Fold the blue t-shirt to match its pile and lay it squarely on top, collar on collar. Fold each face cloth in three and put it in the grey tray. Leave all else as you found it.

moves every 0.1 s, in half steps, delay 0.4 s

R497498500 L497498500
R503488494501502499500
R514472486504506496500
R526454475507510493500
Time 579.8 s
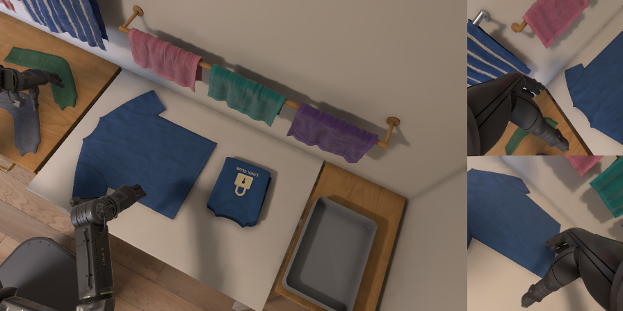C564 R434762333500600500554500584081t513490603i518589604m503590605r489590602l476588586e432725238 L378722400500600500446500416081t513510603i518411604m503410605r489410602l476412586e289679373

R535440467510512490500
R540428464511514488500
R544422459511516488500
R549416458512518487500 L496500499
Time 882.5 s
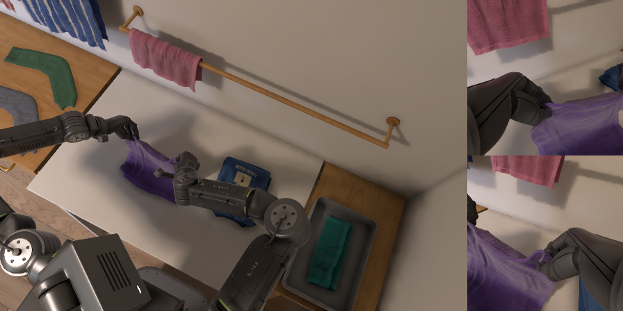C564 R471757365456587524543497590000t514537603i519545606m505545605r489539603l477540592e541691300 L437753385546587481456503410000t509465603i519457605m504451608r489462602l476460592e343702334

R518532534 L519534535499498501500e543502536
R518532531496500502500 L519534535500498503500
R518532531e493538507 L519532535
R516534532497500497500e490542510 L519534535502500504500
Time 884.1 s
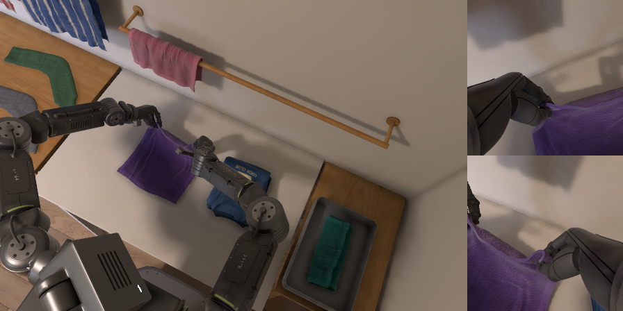C564 R483780390460590519544501590000t514537603i519545606m505545605r489539603l477540592e532709306 L450779411539590480455499411000t508465603i519457605m504451608r489462602l476460592e371708354

R509522517499500499500e480536500 L510520518503500503500
R510522515e479530502 L510518518503500503500
R509520514499500499500e475526506 L510518518503500506500
R507518513e475520506 L510518515
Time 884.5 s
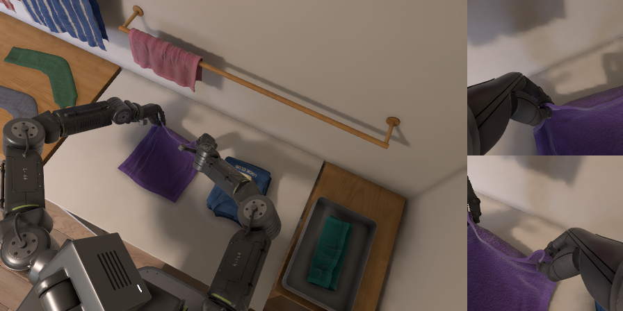C564 R485785395462591518544501590000t514537603i519545606m505545605r489539603l477540592e528712308 L452784416537591481455500411000t508465603i519457605m504451608r489462602l476460592e376712356

R509518511499502499500 L509518514
R507516510 L509514511503498503500
R507514507499502499500 L506512511
R506508503 L504506507503500503500
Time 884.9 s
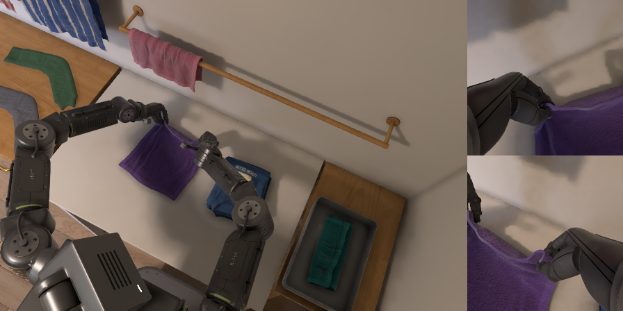C564 R487788398464592517543500590000t514537603i519545606m505545605r489539603l477540592e524716308 L454788420536592482455500411000t508465603i519457605m504451608r489462602l476460592e381715357

hold
R501502496499500501500
hold
hold
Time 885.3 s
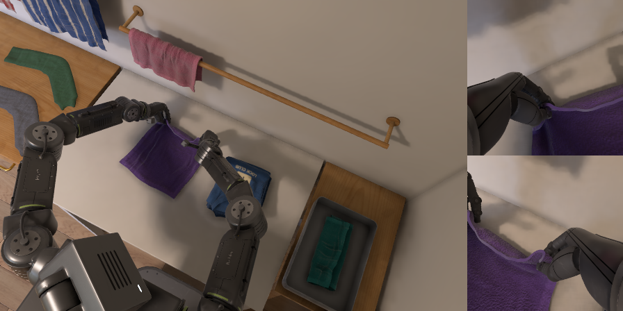C564 R488791401465592516544501590000t514537603i519545606m505545605r489539603l477540592e521719309 L455791423534592483456500410000t508465603i519457605m504451608r489462602l476460592e386718358

hold
R500494492503504497500e506508497 L500490494504502498500
R497486489507508493500e511504494 L498484490508506497500
R495482487511512491500e514504494 L495478487513510495500
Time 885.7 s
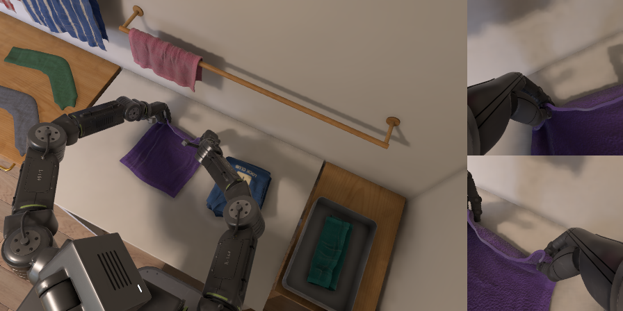C564 R488792401465593516544501590000t514537603i519545606m505545605r489539603l477540592e520719309 L455792423533593483455500410000t508465603i519457605m504451608r489462602l476460592e387719358

R494478486513512493500e513502495 L493478487514510494500
R494480486513512493500e510504496 L494480486514510494500
R493482485513512490500e506502497 L494482486513510493500
R491486483513512490500 L494486483514512494500
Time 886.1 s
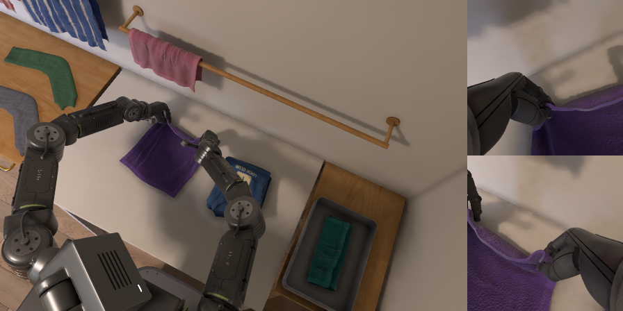C564 R488791401467593518545499589000t514537603i519545606m505545605r489539603l477540592e521720309 L455791423534593485454502411000t508465603i519457605m504451608r489462602l476460592e385719358

R491490483513510490500 L491488483514510494500
R490492482513508490500 L490490482515506493500
R488494480514504488500 L490492479517504491500
R488494478515502487500 L490494476518502493500m500515492e480478498
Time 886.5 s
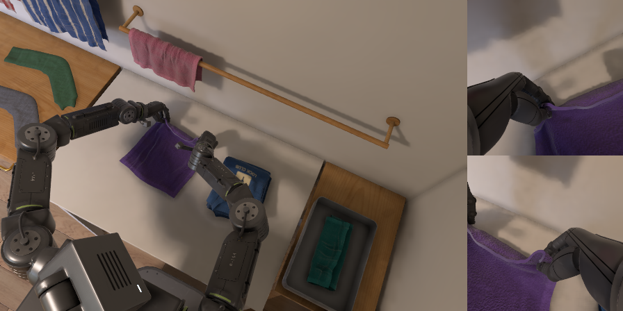C564 R487788399474593527551490585000t514537603i519545606m505545605r489539603l477540592e523720308 L455788422536593490449511414000t509465603i519457605m504451608r489462602l476460592e381718356

R487496476515500487500 L490494473520500491500e490456504
R487498473515500487500 L489494471518500490500e496448507
R487498473515500487500 L485494469518500490500e497454506
R485498475515502487500 L484496471517500491500e492472500
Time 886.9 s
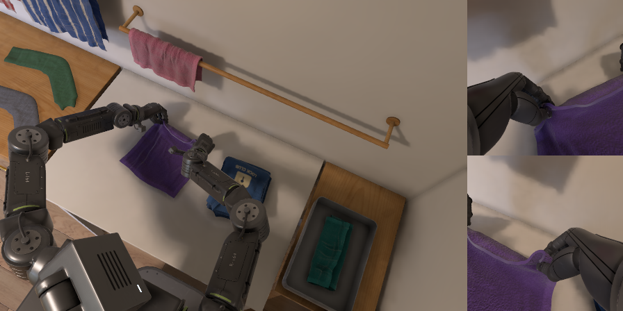C564 R486787398481592534555481582000t514537602i519545606m505545605r489539603l477540592e524721308 L453787420539592495446519418000t509465603i519456605m504451608r489462602l476460592e375719355

R485498478515502487500 L484496473518498493500
R487498479513502490500t503525486i497481491 L485498475514498494500
R490500479510500493500e490506502 L488500478510500496500
R491502480506500494500 L490502479507500496500e480518489
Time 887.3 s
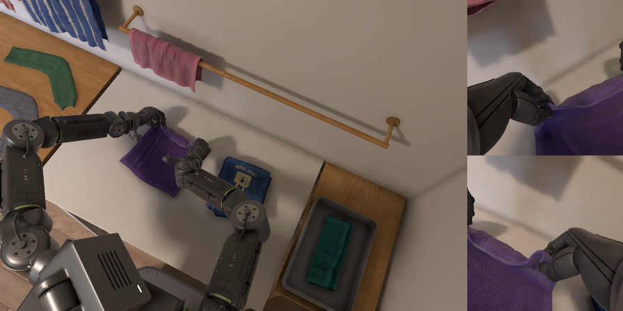C564 R483786394489589544553468579000t514537602i519545606m505545605r489539603l477540592e524722307 L451786416545589507448533421000t509465603i519456606m506451608r489462602l476460592e374711355

R490506482506500494500 L490504482507500498500e479522488
R491508483506500494500 L491508483507500498500
R491510483m499491496 L491508483506500497500
R494512483504500496500 L494512483506500497500e487522490
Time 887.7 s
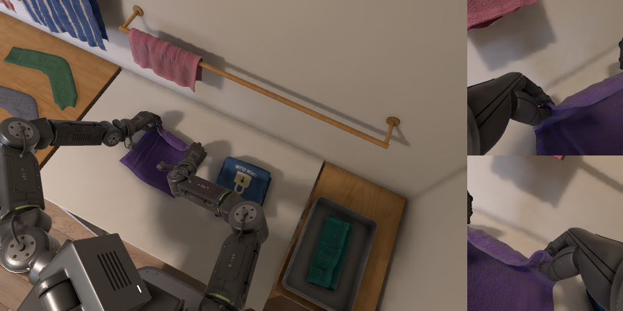C564 R481786391495586551551459575000t513537602i518545606m505545605r489539603l477540592e523724307 L448786412549586515450542424000t509465603i519456606m506450608r489462602l476460592e371709355

R493514485506502497500t504526486i498480491m500491496e491524495 L494512483507500496500e490524490
R494514486507502496500r500499500e491530492 L493514485507500496500e490526490
R494514486506502494500t504526485e493532490 L491514486506500497500e493524490
R497510489504500496500i498479490m502492496 L496510490504500498500
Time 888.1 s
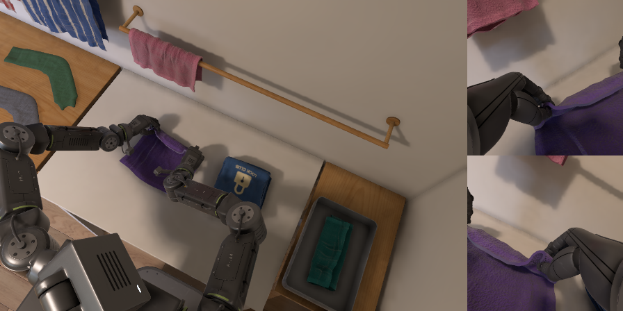C564 R479787388497585553550455574000t513537603i518545606m504545605r489539603l477540592e522725307 L447787410550585518450545426000t509465603i519456606m506450608r489462602l476460592e368712353

Rt504526485
Li497518491
Rm500491495
hold
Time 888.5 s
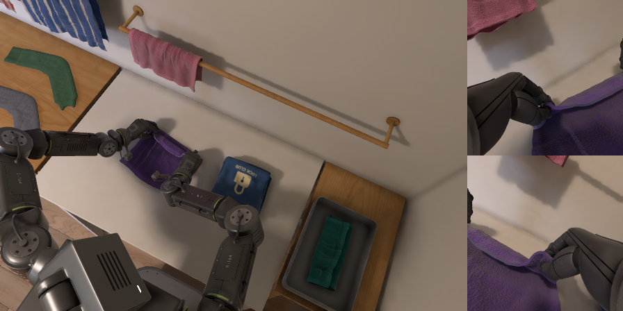C564 R478790386500583556549452573000t513537603i517546606m502544605r489539603l477540592e521729306 L446789408552583521452549427000t509465603i519456606m506450608r489462602l476460592e366715351

hold
R500498497496500502500t502519490i497485493m501495496r500503500l499502500 L500496497496502504500t507479490i498513494m498512494r500497501l500498500
R500498497490502502500t500506498i498494497m501499499r500505500l500504500 L500496497490506507500t505492498i499504498m498507496r500494500l500495500
R498496496486502503500t499490501i499506499m500508500r499515501l500511500 L497496497486508509500t505508501i500491500m498497498r499487500l500488500
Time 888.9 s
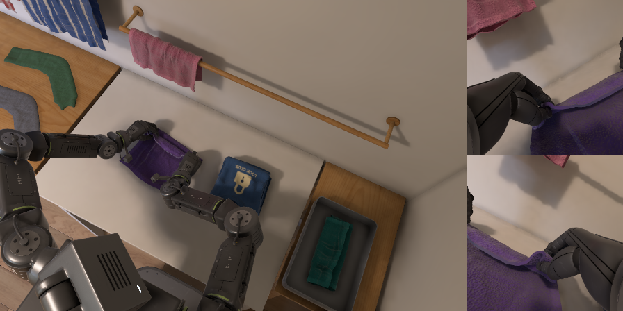C564 R478791386501582557548450572000t514537603i519545606m504544605r489538603l477540592e521731305 L445791407552583522452550428000t509465603i518456606m506450608r489462602l476460592e365716351

R498496496485502505500t498493502i498501499m500504501r500507500l500506500 L496496496485508510500t506504502i501498500m499503497r500493500l500494500
R497496494482502505500t498487501i498506498m500508500r501506499l500509500 L496496493485508510500t506510501i501493500m499499497r501490500l501491500
R497496494482504505500t499495501i499503500m500503500r501502499l500505500 L497496492486508512500t502505501i501497500m500500498r501497500l501496500
R494496492479504505500t500493500i499508500m500507500r500507500l500508500 L497496489486508512500t500507500i500493500m500493500r500492500l500494500
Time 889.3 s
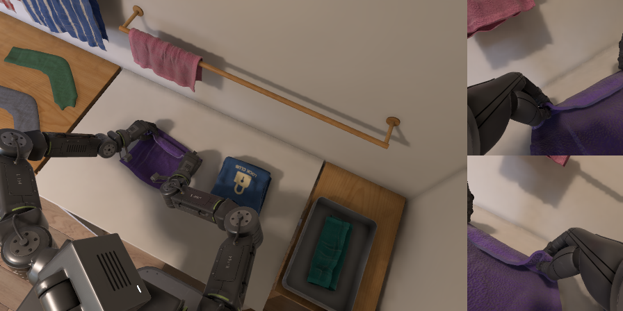C564 R477791385500584555549452573000t514537603i520546606m503544605r489540602l477542592e521730305 L445791407551584519450547427000t507465603i516455606m504450608r489460602l476458592e365716351

R493498490479502505500t500498500i500503501m500502500r500505500l500504500 L496498490485508513500t499501500i500499500m500498501r500498500l500498500
R493498487477502506500t500493500i500507500m500507500r500508500l500507500e497492503 L498498487483508512500t499505500i499495500m500494501r500494500l500493500e511480508
R493498487477502506500t500498500i500501500m500502500r500503500l500502500e496484507 L497500486483508512500t500501500i500499500m500499500r500499500l500497500e530456521
R493498487477502506500t500494500i500506500m500506500r500507500l500507500 L497500483485508510500t500506500i500494500m500494500r500494500l500493500e544436529
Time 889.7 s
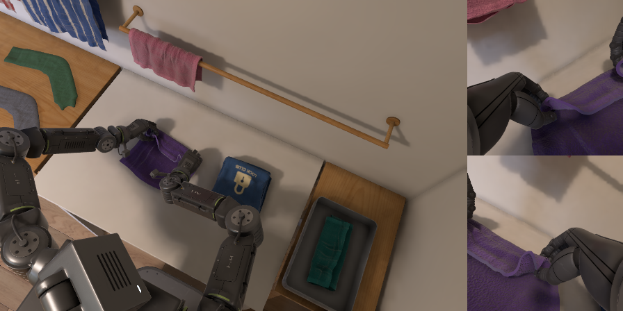C564 R477791385499588547551460576011t512527604i518550605m503551605r490549602l477551592e521729306 L444791407547588510445539426010t513472605i518449606m503450605r490449602l477448592e365714351

R493498487479502505500t500498500i500502500m500501500r500502500l500502500 L491498483485508513500t500501500i500499500m500499500r500499500l500499500
R491498483480502503500t500495500i500505500m500505500r500505500l500505500 L488496483490502516500t500506500i500494500m500494500r500495500l500495500
R490498482482502502500t500499500i500501500m500501500r500501500l500501500e494506500 L488496483496498518500t500501500i500499500m500499500r500499500l500499500
R488498480484500502500t501496500i500503500m500504500r500503500l500503500e493516499 L490500476499496518500t500505500i500495500m500495500r500495500l500495500
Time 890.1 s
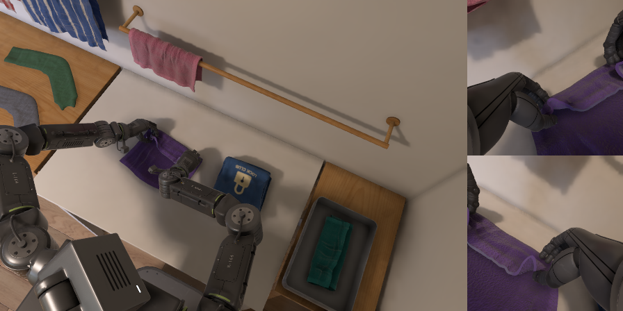C564 R476791383497594535553472580023t512522605i518557605m503557605r490557602l477559592e521727307 L443791405541591500439528426020t513477605i518444606m503444606r490444602l477442592e366711352

R485500480486500500500t501498500m500502500e494520494 L491500475499496518500t500501500i500500499m500500499r500499500l500499500
R487500479489500500500t500497500i500503500m500503500r500502500l500503499e496514496 L490500473500494520500t500504500i500497500m500497500r500497500l500497500
R488500478487500502500t500498500r500502500e496516496 L490500476500494520500t500501500i500499500m500499500r500499500l500499500
R487500476487500502500e491518497 L488498475502494518500t500503499i500497500m500497500r500498500l500498500
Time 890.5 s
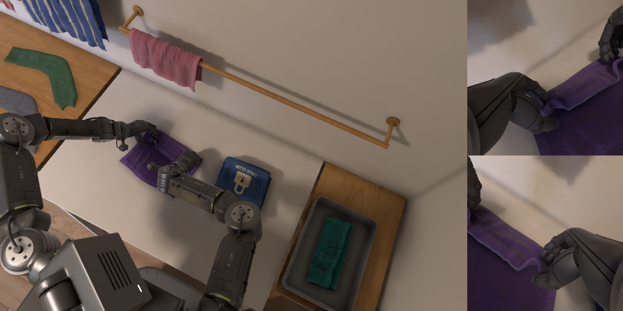C564 R474791381495597523555483582031t512518605i518561605m503561605r490562602l476563592e520725308 L442791403534594492435517426029t513481605i518440606m503440606r489440602l477438592e370703354

R485500478486502500500t500498500i500501500m500501500r500502500l500501500e490516496 L488498475502494518500t500501500m500499500
R485500478486500500500t500499500r500501500 L488500475502494518500t500502500i500498500m500498500r500498500l500498500
R485500478487500499500 L490500476502494518500
R487498479490500499500 L490498476502496516500
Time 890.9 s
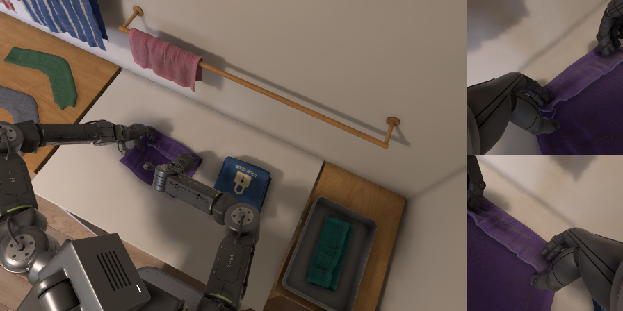C564 R471791377495599514555491583037t513515605i518564605m503564605r489564602l476566591e519728307 L439792398522597492436508424035t512484605i518437605m503437605r489436602l477435592e363708351

R487498479493500499500 L488498475502498513500
R485498478496500499500e492490506 L488498475503498508500
R485498478496500499500e490482510 L488498475502498507500
R485498478496500499500e489472514 L488498475502498507500
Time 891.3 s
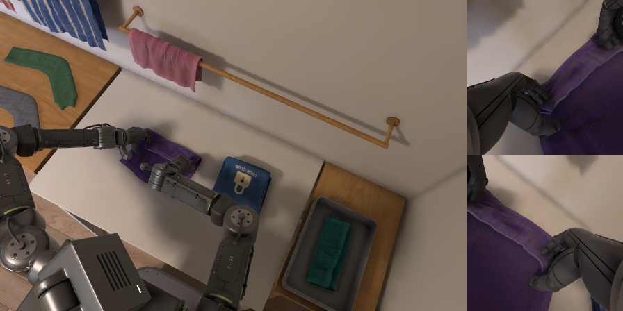C564 R469792373495600505555498583039t513514605i518565605m503565605r489566602l476567591e518730306 L436792395511599494438502421039t512486605i518435605m503435605r489435602l476433592e361709349

R487498476494500497500e489472514 L488498475502498507500
R487498476e488472513 L488498478503498506500
R488498478494500497500e486474512 L488498478503498506500
R488498478e486474512 L488498478502498507500
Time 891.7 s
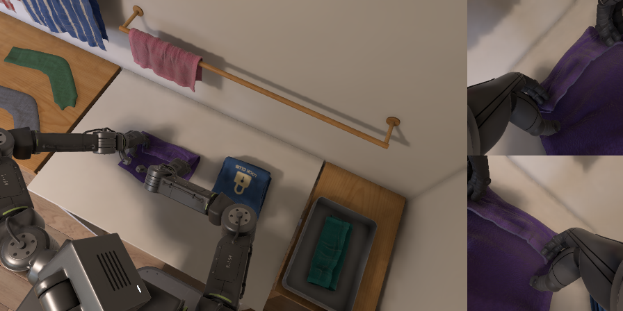C564 R466792370496600502555501583039t513514605i518565605m503565605r489566602l476567591e517729307 L434792391505600495440499420039t512486605i518435605m503434605r489434602l476433592e359709348

R488498478494500497500e483476512 L488498478502498507500
R491496478497500497500e487476510 L487496479502498504500
R492490479e492474509 L485492480503498503500
R494484477501500499500e495468509 L484484482503498500500
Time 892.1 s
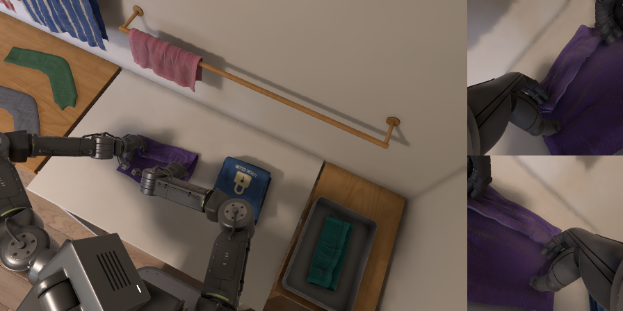C564 R464792366497600499555502583039t513514605i518565605m503565605r489566602l476567591e515724309 L432791387501600497441498420039t512486605i518435605m503434605r489434602l476433592e356709346

R494476477e493462510 L486476483
R497470475501500499500e497454509 L483468486501496499500
R497462475501500499500e497446509 L483464486
R499456475501500499500e499440507 L480458486501498499500
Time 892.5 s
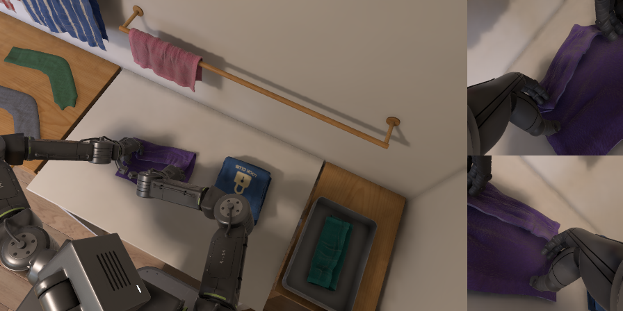C564 R462791362498600497555503583039t513514605i518565605m503565605r489566602l476567591e513720311 L429791384499600498442497419039t512486605i518435605m503434605r489434602l476433592e354709344

R501452476501500499500e497438506 L480454486501498499500
R501450476501500499500 L481450488
R501452476501500499500e496440502 L481450490501498499500e484490482
R501466482e496460502 L487464493e481498479
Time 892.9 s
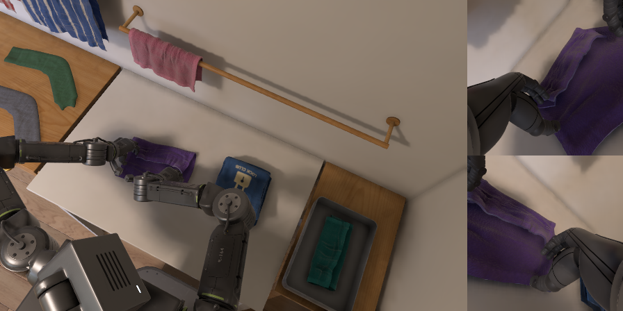C564 R461787359499600498555502583039t513514605i518565605m503565605r489566602l476567591e513712313 L426786382499600499443499418039t512486605i518435605m503434605r489434602l476433592e350707341

R501480490e497474500
Re497490500
R501498499
hold
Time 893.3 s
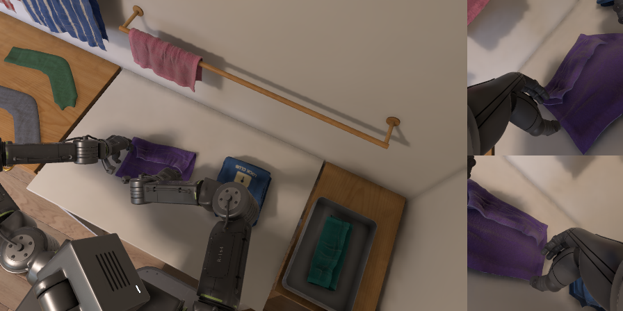C564 R461778355500600500555501583039t513514605i518565605m503565605r489566602l476567591e513702313 L423778380500600500444500417039t512486605i518435605m503434605r489434602l476433592e345705336

hold
hold
hold
R503498497
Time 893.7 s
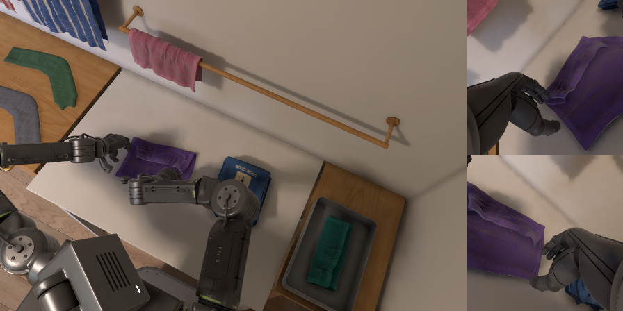C564 R461776354500600500555500583039t513514605i518565605m503565605r489566602l476567591e513698313 L422776380500600500444500417039t512486605i518435605m503434605r489434602l476433592e343705334

L503498497
hold
hold
L501498496
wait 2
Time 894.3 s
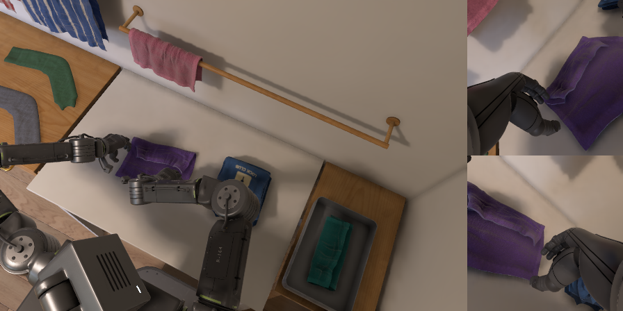C564 R461776354500600499555500583039t513514605i518565605m503565605r489566602l476567591e513698313 L422776380500600500444500417039t512486605i518435605m503434605r489434602l476433592e343705334

R505504515503490506500e517514497 L520502497498502496500
R505510535504480510500e534532494 L537508496496506493500
R508514547507472513500e545548488 L551512496493508490500
R508516549507470515500e548548485 L551514496490508487500
R509516545507468515500e542540485 L547516495490508487500
R505516541507468515500 L541518495491508486500
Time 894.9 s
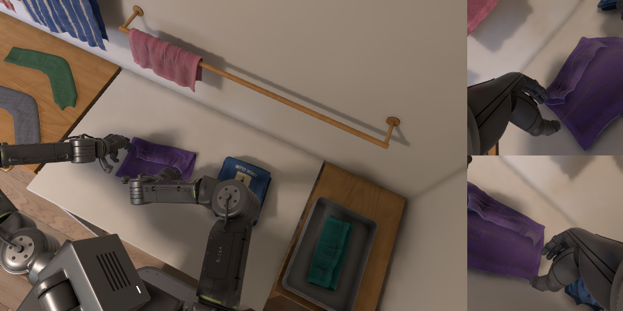C564 R461776354500600500555500583039t513514605i518565605m503565605r489566602l476567591e514698313 L422776380500600500444500417039t512486605i518435605m503434605r489434602l476433592e344705335

R505518532510468515500 L537518494491510486500
R506520528509470514500 L534518494493510487500
R506520523506478511500 L530520492494508492500
R505520518503486508500 L525522491496506496500
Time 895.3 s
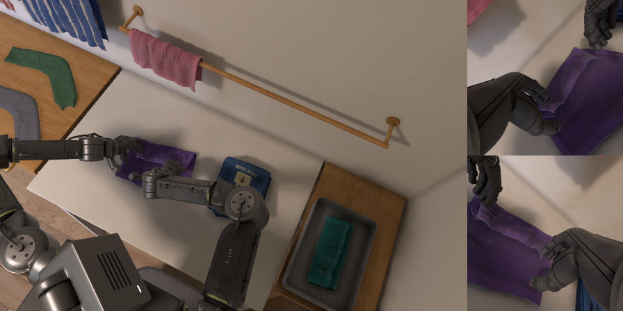C564 R462779362492600502541501591039t513514605i518565605m503565605r489566602l476567591e521706311 L430778379506600495441500420039t512486605i518435605m503434605r489434602l476433592e349705340

R502522516503492506500 L522524491497506497500
R502522513502494504500 L522524491497506497500
R502524510502494504500 L520526491498506496500
R503524508502494504500 L518528493
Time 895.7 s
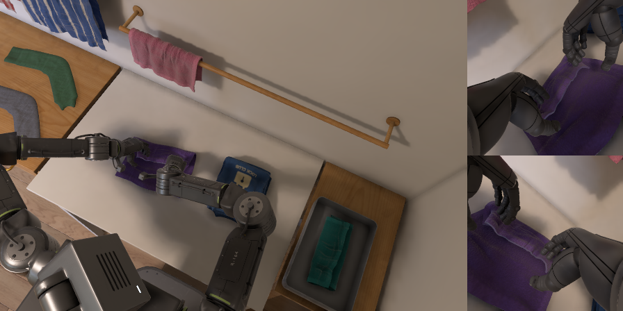C564 R463782368483599504524500597039t513514605i518565605m503565605r489566602l476567591e526709309 L437782379513598489436500423039t512486605i518435605m503434605r489434602l476433592e352707343

R503526506500494503500 L514530494499506499500
R502524504501496501500e490514502 L511528494499506499500
R500518500501496501500 L507520496
hold
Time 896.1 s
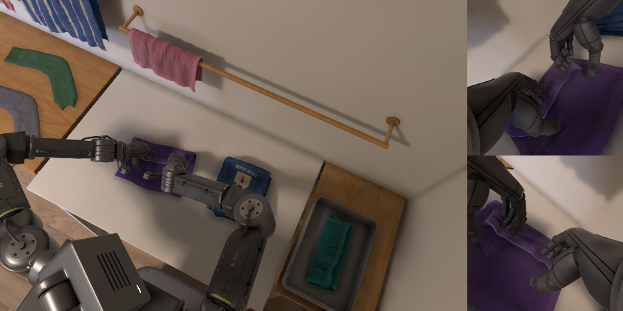C564 R463787372480598504518500598039t513514605i518565605m503565605r489566602l476567591e526713308 L441787377515598486433500426039t512486605i518435605m503434605r489434602l476433592e356709346

hold
hold
hold
R501500499
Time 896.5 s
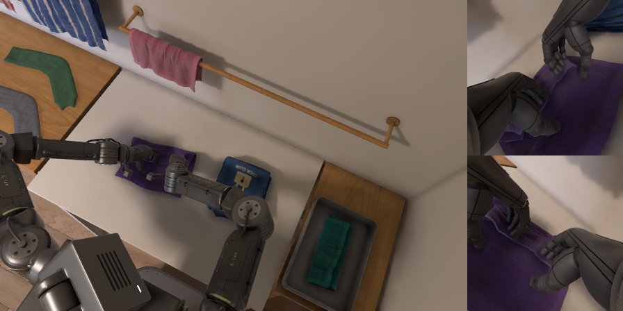C564 R463791373478598503515500599039t513514605i518565605m503565605r489566602l476567591e525715308 L444792377516598485431500428039t512486605i518435605m503434605r489434602l476433592e359711347

R501504499
R500506497
R500506497
R500506497
R500506497
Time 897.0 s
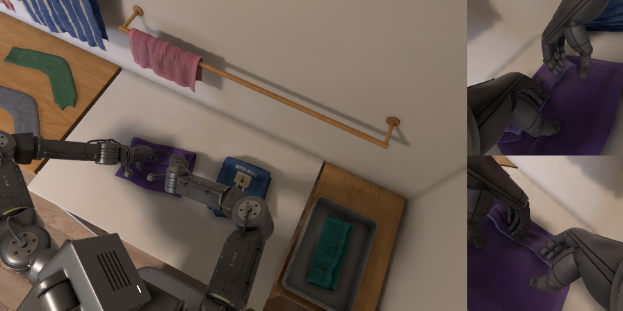C564 R463791373478597504514500599039t513514605i518565605m503565605r489566602l476567591e525716308 L444792377516598485431500428039t512486605i518435605m503434605r489434602l476433592e359711347

R500506497
R500506497
R501506496 L500500497
R501506496
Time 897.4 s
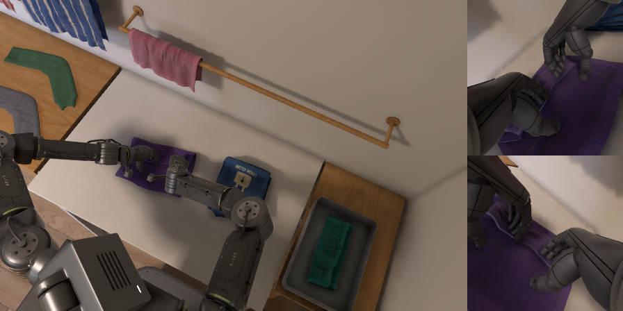C564 R463793373478597504514500599039t513514605i518565605m503565605r489566602l476567591e525717308 L444792377516598485431500428039t512486605i518435605m503434605r489434602l476433592e359711347

R500506497499500501500
R500508497
R500498497500500500500
hold
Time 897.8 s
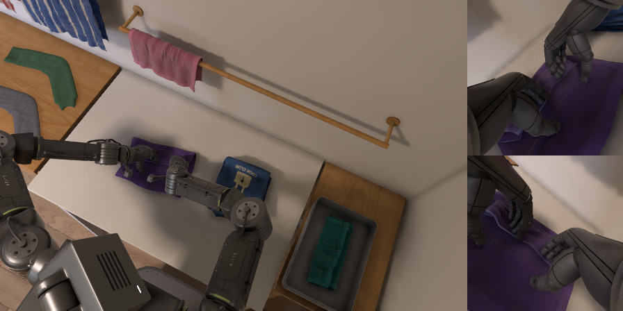C564 R463794373478597504514499599039t513514605i518565605m503565605r489566602l476567591e524718308 L444793377516598485431500428039t512486605i518435605m503434605r489434602l476433592e359711347

hold
hold
hold
hold
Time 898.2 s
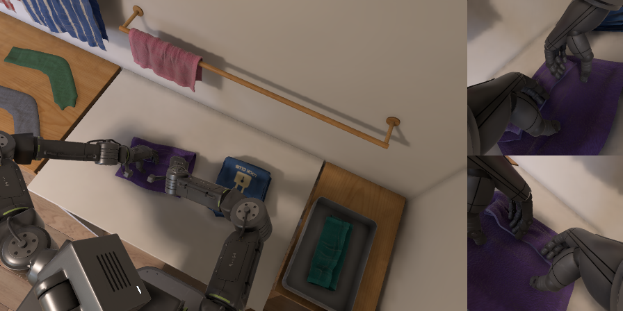C564 R463794373478597504514499599039t513514605i518565605m503566605r490566602l476567591e524718308 L444793377516598485431500428039t512486605i518435605m503434605r489434602l476433592e359711347

R500502497499500501500 L499498499
L494500500
R500502497 L490500502499502499500
R500502497499500501500 L487500502
L486500503
Rm501500500 L483500503
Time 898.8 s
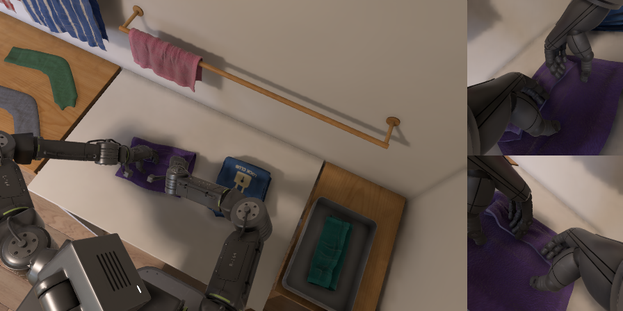C564 R463794373478597503514500599039t513514605i518565605m503565605r490566602l476567591e524718308 L443793377516598485431500428039t512486605i518435605m503434605r489434602l476433592e359711347

L482498505
L479498505
L479498505
L477500503
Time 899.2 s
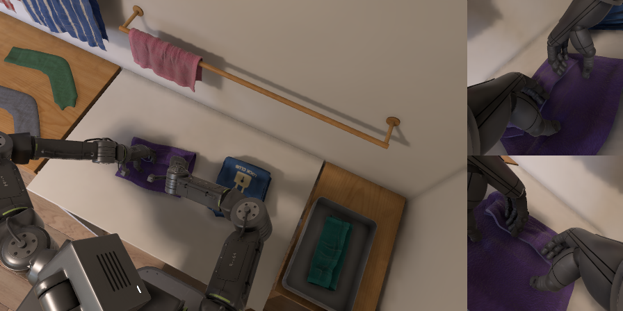C564 R463794373477597503514500599039t513514605i518565605m503565605r490566602l476567591e524718308 L441793377516597484430500429039t512486605i518435605m503434605r489434602l476433592e358710347

L477498503
Rm500501501 L475500503
Rm499501501 L475498503
L476500505
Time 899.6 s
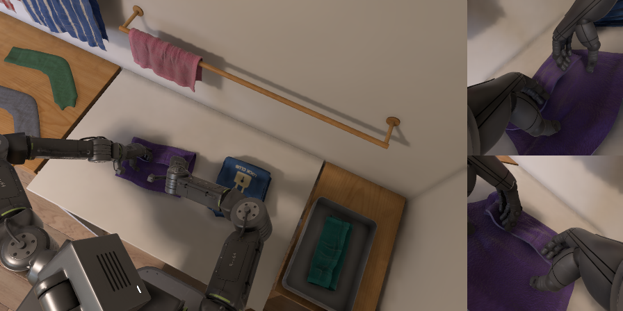C564 R463794373477597503514500599039t513513605i518565605m504565605r490566602l476567591e524718308 L437793379516597484430500429039t512486605i518435605m503434605r489434602l476433592e356709346

L476498505
L476498505e484500488
L473500505
L473500505
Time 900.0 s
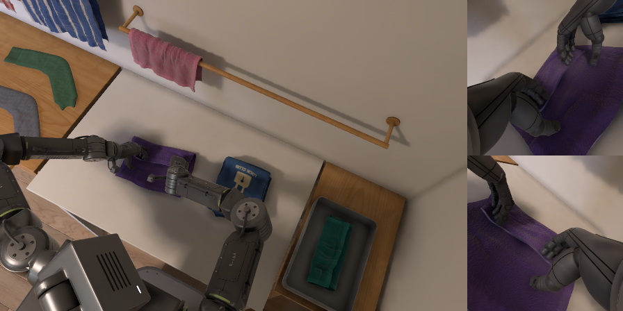C564 R463794373477597503514500599039t513513605i518565605m503565605r490566602l476567591e524718308 L433793380517597484430500429039t512486605i518435605m503434605r489434602l477433592e354708344

Rm500501500 L472500506
L472498506e486500486
L470500508r499502500e486502486
L470500508e484502485
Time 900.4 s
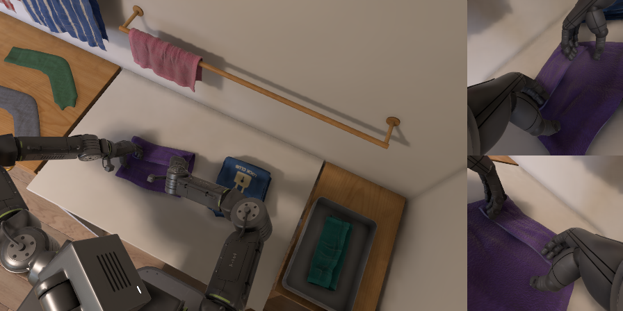C564 R463794373477597503514500599039t513513605i518565605m503565605r490566602l476567591e525718308 L429793381517597484430500429039t512486605i518435605m503434605r490433602l477433592e351708342

L472500506m500501500e488502489
L473498505e487502488
L475498503r500499500
L476498502
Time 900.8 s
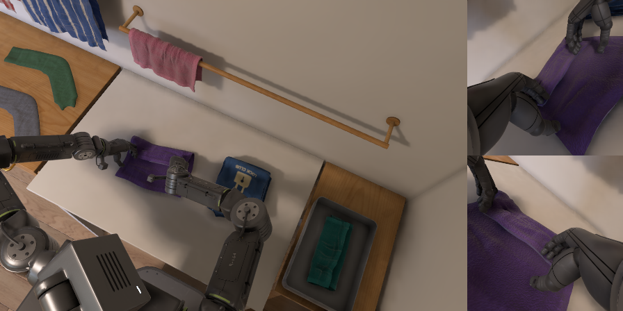C564 R463794373477597503514500599039t513513605i518565605m503566605r490566602l476567591e524718308 L423793382516597484430500429039t512487605i518435605m503434605r489434602l477433592e349708340

L480498500
L483498498501498501500
L487496493502494504500
L490490490504488507500
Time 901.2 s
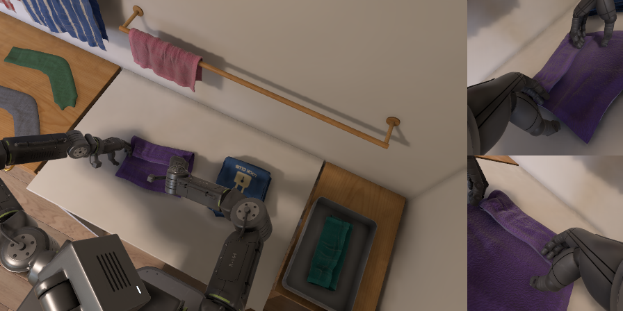C564 R463794373477597503514500599039t513513605i518565605m503566605r490566602l476567591e525718308 L418793384516597484430500429039t512487605i518435605m503435605r489434602l477433592e346708337

L491482489506486508500
L493474487509484508500
L493468487509482508500
Rr499500500 L491462486507482510500
